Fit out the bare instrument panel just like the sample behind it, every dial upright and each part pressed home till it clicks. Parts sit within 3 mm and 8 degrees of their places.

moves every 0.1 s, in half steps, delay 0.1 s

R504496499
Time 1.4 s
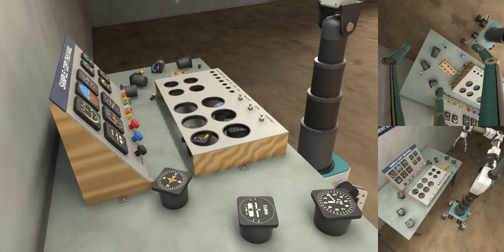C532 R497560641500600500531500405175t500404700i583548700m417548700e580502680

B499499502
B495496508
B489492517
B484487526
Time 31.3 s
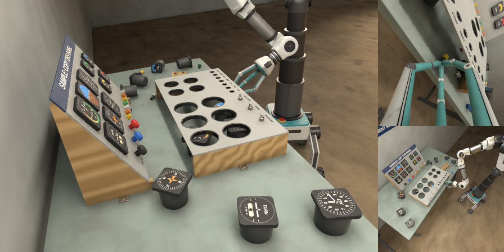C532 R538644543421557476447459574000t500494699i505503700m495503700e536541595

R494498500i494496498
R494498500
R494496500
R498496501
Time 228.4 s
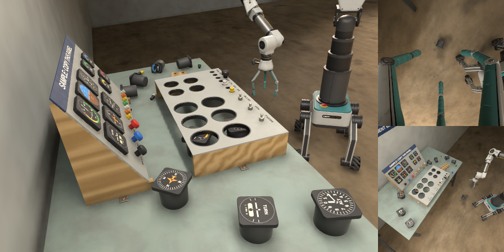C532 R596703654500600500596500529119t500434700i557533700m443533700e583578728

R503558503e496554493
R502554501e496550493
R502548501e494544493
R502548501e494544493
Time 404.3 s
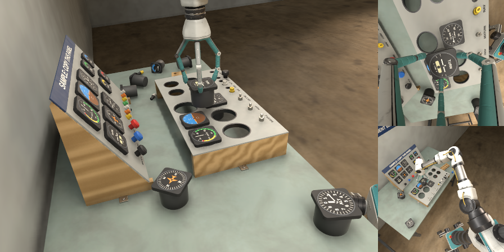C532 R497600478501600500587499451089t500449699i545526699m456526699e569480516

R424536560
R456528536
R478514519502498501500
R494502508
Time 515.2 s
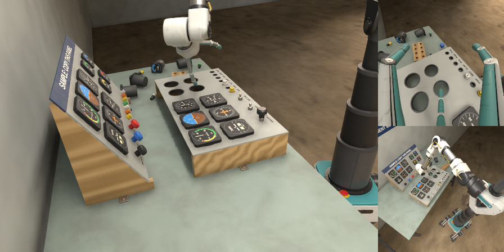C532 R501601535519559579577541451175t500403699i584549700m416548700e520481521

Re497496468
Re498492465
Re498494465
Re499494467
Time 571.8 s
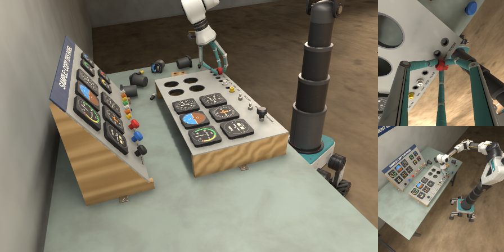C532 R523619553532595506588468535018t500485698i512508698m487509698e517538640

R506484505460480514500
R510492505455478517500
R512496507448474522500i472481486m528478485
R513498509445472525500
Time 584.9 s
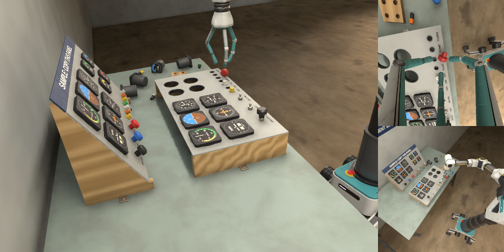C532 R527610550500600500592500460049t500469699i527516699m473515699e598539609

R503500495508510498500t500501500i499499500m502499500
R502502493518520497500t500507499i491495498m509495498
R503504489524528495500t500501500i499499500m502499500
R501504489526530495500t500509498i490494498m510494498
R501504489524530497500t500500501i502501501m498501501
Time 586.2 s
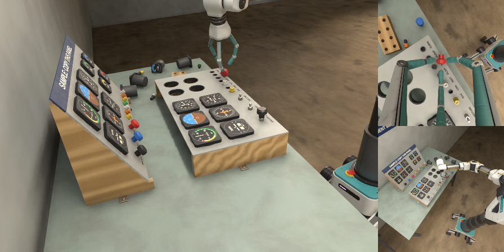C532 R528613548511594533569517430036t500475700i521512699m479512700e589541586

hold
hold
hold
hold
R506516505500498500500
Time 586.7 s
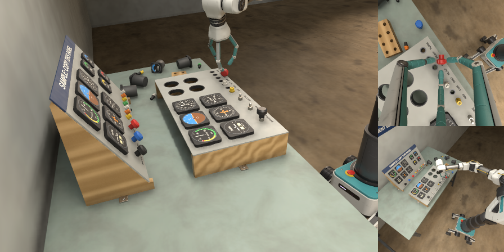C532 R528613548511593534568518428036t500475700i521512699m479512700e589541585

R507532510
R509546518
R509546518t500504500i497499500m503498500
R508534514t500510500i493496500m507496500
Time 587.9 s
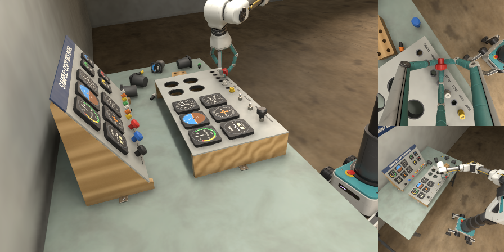C532 R529623551511593534568518429018t500485698i514507698m486509699e591544587

R506456471497508520500t500522492i471485487m531481485
R511452459494514531500i470485487
R516464454492518538500t500523492i470485486m532480484
R520478448490524545500i469485486
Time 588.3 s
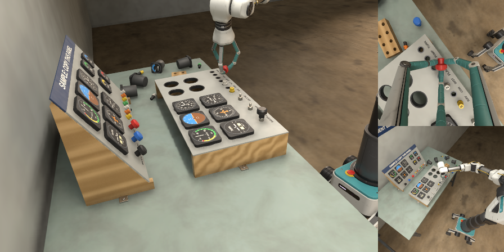C532 R529617546500595531561525424018t500486698i513507698m486509699e592544591

R520486442487526550500t500523491i469484485m533480483
R524490434483530557500
R527492429478530561500
R525494436477528557500
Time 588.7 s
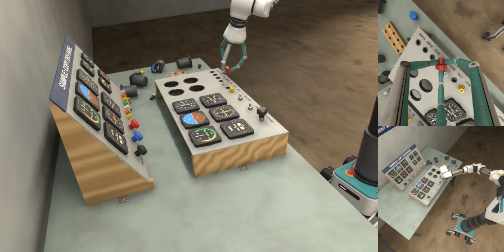C532 R530615536475594525539534414018t500486697i513507698m486509699e597549595

R523494443477526550500
R522496446474524547500
R522496441470524548500
R523496437465524552500
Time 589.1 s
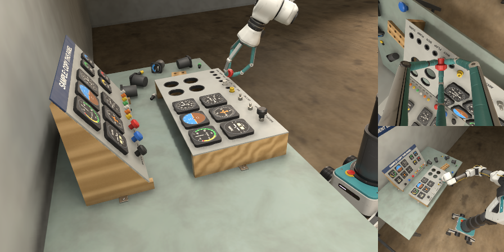C532 R532614526453586518517528406018t500486697i513507698m486509699e603556597

R524496434462524555500i468485485m534479483
R522498439465520550500
R520498446465516544500
R518498447462514542500
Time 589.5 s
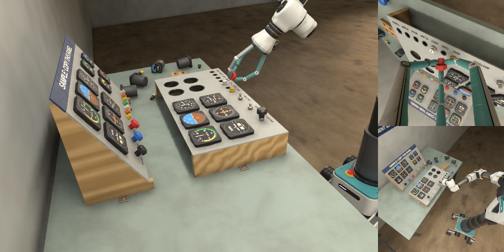C532 R534613516432573509499511401018t500486697i513508698m486509699e610564596

R520498442457514546500e544540495
R523500435450514550500e550544492
R523500431446512551500e552546485
R522502433447508547500e549542483
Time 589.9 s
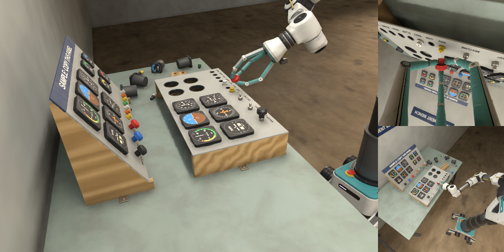C532 R536612505416554498491483402018t500486697i513508698m485509699e618571594

R520502440452506541500e542536481
R517510451458504535500t500522492m535479482
R513516459467502529500
R510514472477502519500
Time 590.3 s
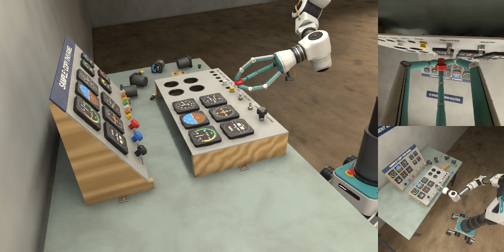C532 R537613496406534491494458409018t500486697i513508698m486509699e625577590

R506508484487500512500
hold
R503500497
R502500499499500502500
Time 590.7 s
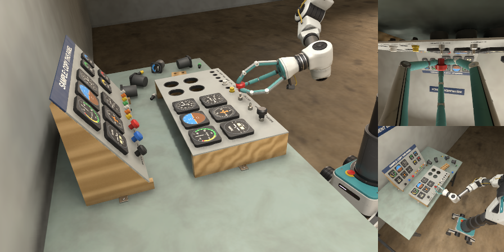C532 R538614494405528489496452412018t500486697i513508698m486509699e626579588

hold
hold
hold
R504504499498500499500
R504510499493500498500i468485485m536480481
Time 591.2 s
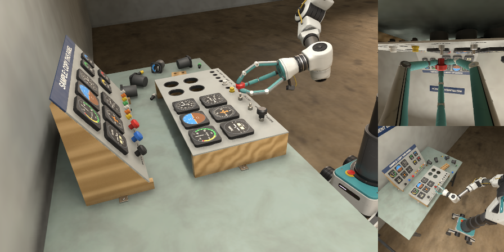C532 R538614494404527489497452412018t500486697i513508698m486509699e626579588

R504514499
R504514499t499521493
R504516499
R502518499
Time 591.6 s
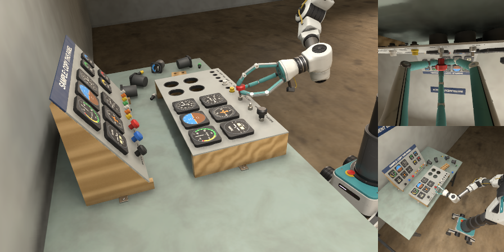C532 R538616494405528488496449414018t500486698i513508698m486509699e627579588

Rt499521493i468485485m535480482
hold
R503512497
Rt499519493i474481487m539482481
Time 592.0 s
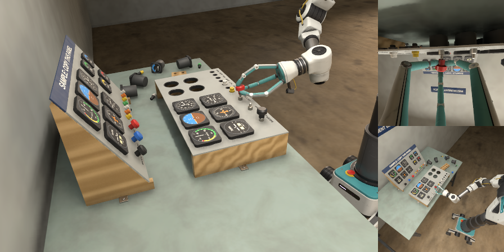C532 R538617494404527488496449414018t500487697i508511697m482507699e627579588

Rt499519493i476480488m541485481
hold
Rt499519493i478480488m543486480
Rt499519493i478479488m543486480
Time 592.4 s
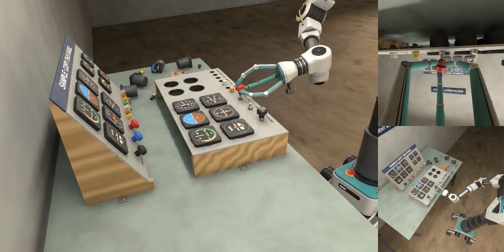C532 R538617494404527488496449414018t500487697i508511697m481507699e627579588

R505504496t499519493m543486480
R505498496t498519493
R505490496t498519494i476479487
R503484497t498519494i473480486m541483480
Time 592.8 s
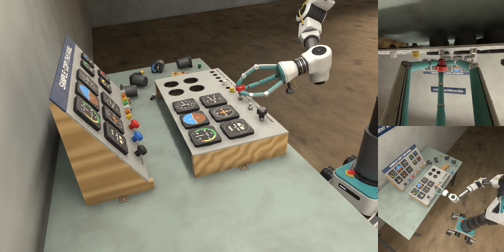C532 R538617494405527488496449414017t500487697i512509698m485510699e627579588

R504482499t498519493i470482485m539480479
R502486501t499519492i466486484m535478480
Rt499520492i463490484m531476481
Rt499519493i462491484m530475481
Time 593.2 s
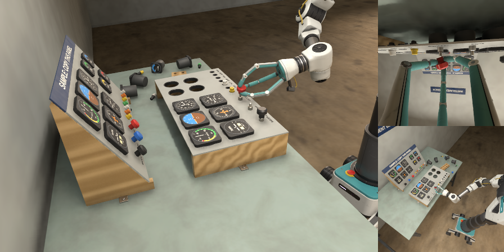C532 R538615494405528488496449414018t500486698i518503699m493513697e627579588

Rt499519493i461492484m530474481
Rt499519493i461492484m529474482
Rt499519493i461493484m528474483
hold
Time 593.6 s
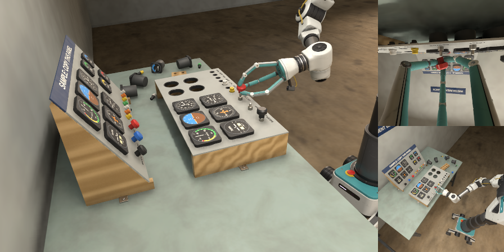C532 R538615494405528488496449414018t500486698i517504699m491511697e627579588

Rt499520493i462493484m528475483
hold
R502496499498500501500t499520493i467489485m534478481
R502498501487500504500t499520493i472486487m539482481
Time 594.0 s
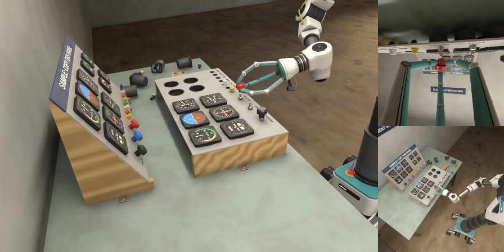C532 R538615494405528488496449414018t500486698i507511697m481505699e627579588

R501500502473500506500t499520493i477485489m542486481
R501502504465500508500t499520493i478484489m543487481e505496517
R501502504465500510500t499520493i478483489
R501500502475500507500t498520493i476483488m542486480
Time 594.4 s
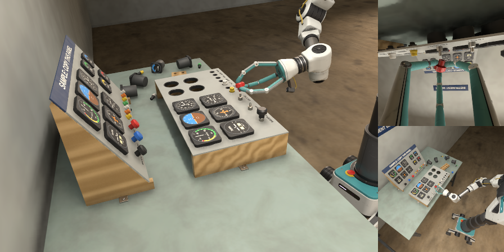C532 R538615494404523485498438422017t500487698i508510697m482506699e628579590

R502500499485498505500t498519493i475483487
R502498499492500502500t498519493m541483479
R504498499496500501500t498519493i472484486m540481479
Rt498519493i470486486
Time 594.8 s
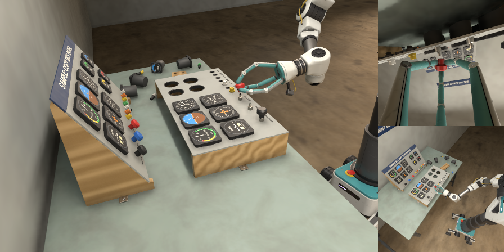C532 R537615494403519483499431428017t500486698i513507698m487510698e628579591

Rt498519493m537479480
Rt499519493i468487486m536479481
Rt499519493i468488486
Rt499519493m535479481
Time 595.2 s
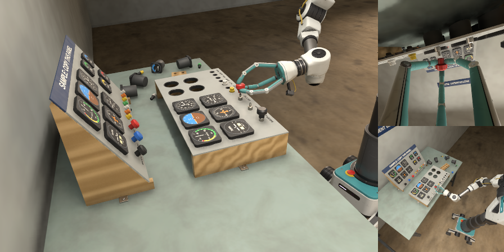C532 R538615494403519482499430428017t500486698i514507698m487510698e629579591

Rt499519493
Rt499519494
Rt499519494i468488486m535480482
R502498499505500503500t499519493m535479481
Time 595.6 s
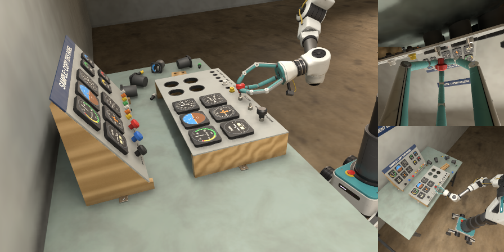C532 R538615494403519482499430428017t500486698i513507698m487509698e629579591

R502500499514500504500t499519493i468489486m536479481
R501502498523500506500t499519493
R503504497525500507500t499519493m535480482
R503504497523500506500t499519493
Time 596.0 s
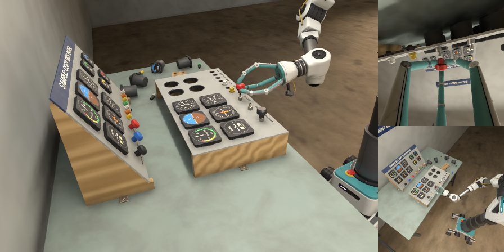C532 R538615494403518484501436423017t500486698i513507698m487509698e628579590

R501502498516500504500t499519493
Rt499519493m535479481
R502498499504500501500t499519493i468490486
Rt499519493m535479482
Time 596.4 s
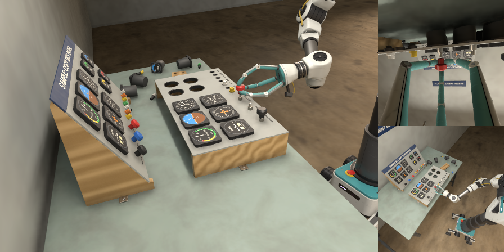C532 R537616494403517485502443418017t500486698i513507698m486509698e628580588

Rt499519493m534479482
Rt499519493
Rt499519493m535480482
Rt499519493
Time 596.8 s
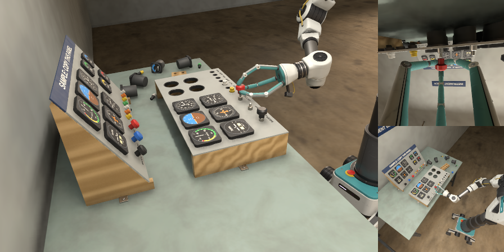C532 R538616494403517485502443418017t500486698i513508698m486509698e628579588

Rt499519493
Rt499519493
Rt499519493
Rt499519493
R501498498506500500500t499519493
R501502498511500501500t499519493
R503504497511500501500t499519493
R503506497t499519493
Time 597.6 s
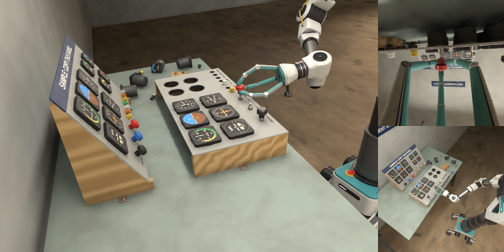C532 R537616494403518486502446416017t500486698i513508698m486509698e628580588

R503508497t499519493
R502508499t499519493
R502508499t499519494
R502508499t498519494i469490487
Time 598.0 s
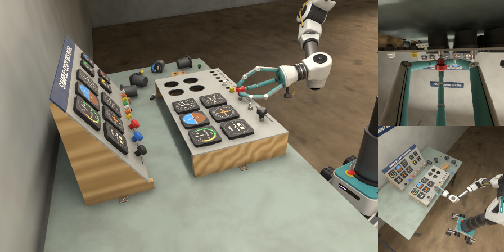C532 R537618494403518486503448415017t500486698i512508698m486509698e628580587

Rt498519494
Rt498518493
Rt498518493
Rt498518493
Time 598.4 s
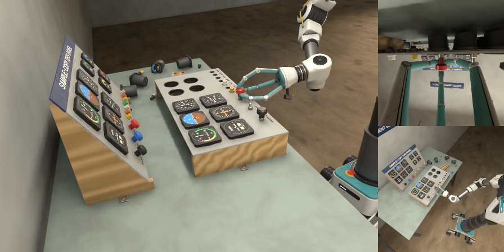C532 R537619494403518486503448415017t500486698i512508698m486509698e628580587

Rt498518494
Rt498518494
Rt498518494
Rt498518494
Rt499509497i484495495m519490493
Rt500500499i500500501m500500501
R502496499t500499500i501500500m499500500
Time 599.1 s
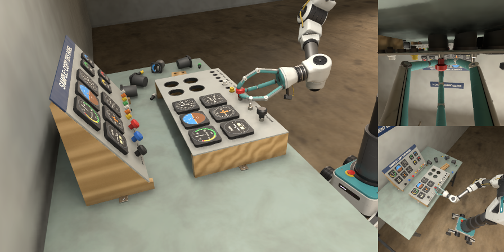C532 R537619494403518486502448415018t500486698i513508698m485509699e628580587

Rt500499500i501501499m499500499
Rt500498500i501501499m499500499
Rt500498500i502501500m499501500
Rt500492501i506503501m495503501
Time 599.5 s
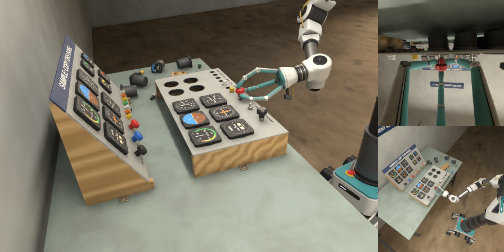C532 R537619494403518486502448415023t500483698i515509698m483510698e628580587

hold
Rt500495501i504502501m497501501
Rm499500500
R504498499t500499500
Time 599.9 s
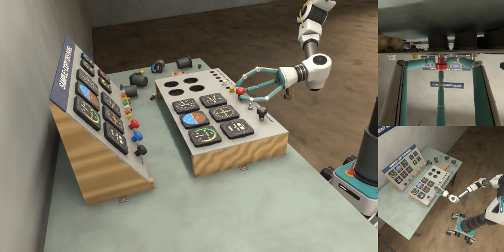C532 R537619494403518486502448415037t500475699i521512699m478513699e628580587

Ri501500500
R506498498
hold
R523492501501500498500
R550482508506498492500e509494531
R568468511511496482500t500502500i498499500m502499500
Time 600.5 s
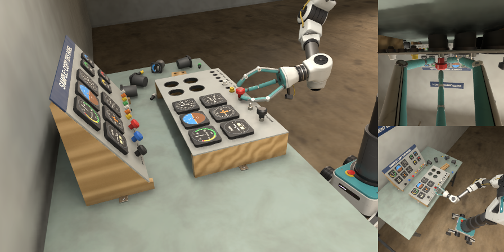C532 R540618494403519486502449414037t500475699i522512699m478513699e629580588

R567458514519492472500t500509498i488494497m512493497
R554450513524490462500t500503500i497499500m503498500
R543444510529488456500t500507499i492495498m508495498
R538438510533486449500t500499502i502501502m498501502e463470521
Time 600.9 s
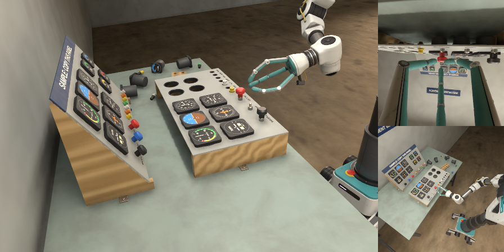C532 R550612497409539485497459409022t500481699i515509698m485508698e629577596

R538432510537484441500t500502499i496498499m504498499e445466504
R533434507538482439500t500509497i488493496m512493496
R526444505536482444500t500502500i499499500m502499500
R511458501531482449500t500506499i494497498m506497498
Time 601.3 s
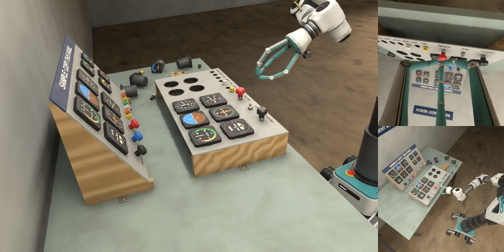C532 R556604499428568489496479402005t500488697i507504696m494504696e620572594

R493472498524482455500t500495502i506503503m494504503
R476484495521482458500t500502500i497498500m503498500
R462494492519482459500t500498502i505503503m495503503
R449502488517478453500t500502501i501501502m499500502
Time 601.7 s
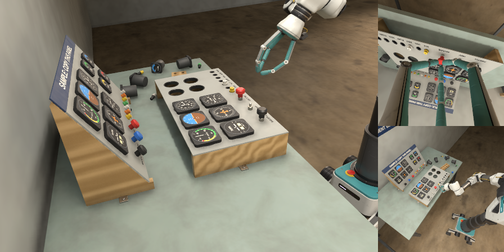C532 R554603499447585492503493400008t500487699i508505698m492505698e611568589

R432510482517474445500t500504498i494497498m505497498
R423514481517470439500t500501500i499499500m501499500
R425516478516470441500t500502500i497498499m504498499
R436520479511474447500t500508498i490494496m510494496
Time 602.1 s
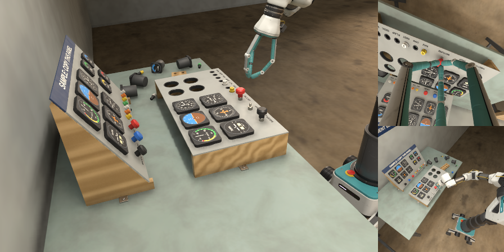C532 R544606496477597496517501402005t500489699i507504698m493504698e599559578

R447528482509478454500t500502501i500500501m500500501
R463534486507482467500t500504499i494497498m506497498
R479538492505490480500t500501500i497499500m503499500
R493542496t500499501i502502501m498502501
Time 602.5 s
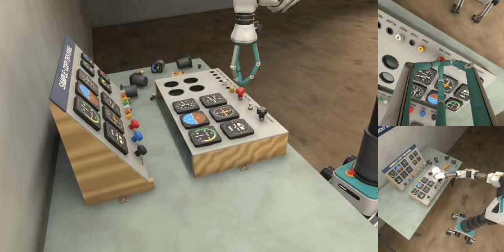C532 R538612494499600500528500404000t500493698i505502698m495502698e593554567

R500542500i502502501
R502536501
Rm497502501
R502526499i502501502m497501502
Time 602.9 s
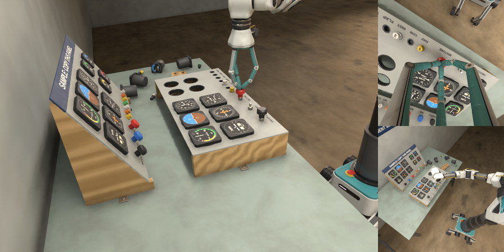C532 R537614494500600500528500404001t500493698i506504698m495504698e593554565

R502510499t500501500i498499500m501499500
R502502499t500506498i492495497m508495497
R502500499t500511496i486492494m514492494
hold
